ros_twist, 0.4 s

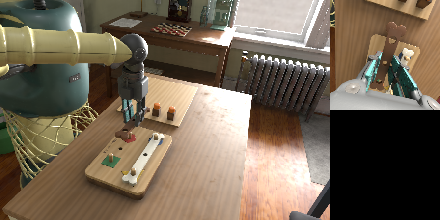R 630 -115 123, 1 1 -100, 98 19 1, 27. Camera 1048 -631 597, -42 72 -55, 84 54 6

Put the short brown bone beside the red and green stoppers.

twist: {linear: {x: 0.004, y: -0.167, z: -0.043}, angular: {x: -0.01, y: 0.01, z: 0.02}}
gripper: {position: 0.018}
